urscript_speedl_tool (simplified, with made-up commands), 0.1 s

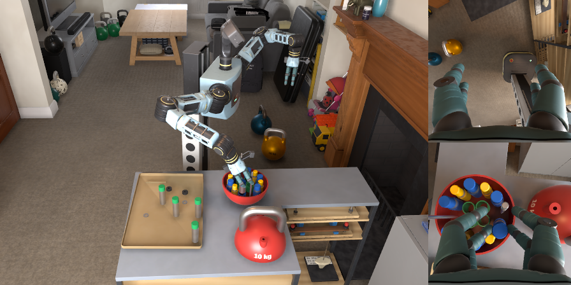R 156 1005 1207, 48 87 8, 17 0 -99, 38, tips 19 -27 131, 19 27 131, -19 20 131, -19 -19 132. L 453 851 1934, 0 100 0, -30 0 -96, 112, tips 19 66 131, 19 -66 131, -19 -66 131, -19 66 131. Base. Camera 1158, 1 56 83, 100 -2 0

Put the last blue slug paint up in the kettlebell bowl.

right: speedl(in_tool([-0.003, 0.000, 0.005, 0.00, 0.00, 0.00]), a=5)
right: rq_move(167)
right: set_thumb([0.000, 0.000, 0.000])
right: set_index([0.000, 0.000, 0.000])
right: set_middle([0.000, 0.000, 0.000])
right: set_ring([0.000, 0.000, 0.000])
left: speedl(in_tool([0.000, 0.000, 0.000, 0.00, 0.00, 0.00]), a=5)
left: rq_move(0)
left: set_thumb([0.000, 0.000, 0.000])
left: set_index([0.000, 0.000, 0.000])
left: set_middle([0.000, 0.000, 0.000])
left: set_ring([0.000, 0.000, 0.000])
set_base([0.000, 0.000, 0.00])
